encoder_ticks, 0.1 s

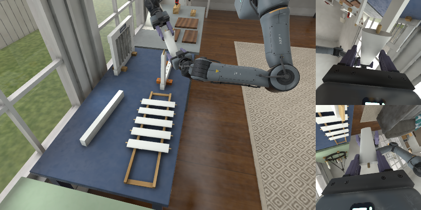R joints 90 10 -106 77 -30 51 72, 426 160 371, -54 69 -48, -84 -46 28, 47. L joints -26 41 12 117 -51 26 43, 371 209 292, 43 -89 -12, 85 45 -28, 66. Torso joints 528. Base. Camera 286 1113 767, 14 -71 -68, -98 -20 0
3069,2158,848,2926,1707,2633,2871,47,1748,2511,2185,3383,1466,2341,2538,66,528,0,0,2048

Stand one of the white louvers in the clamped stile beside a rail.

3068,2158,848,2926,1707,2633,2871,37,1751,2513,2183,3381,1465,2341,2538,66,528,0,0,2048
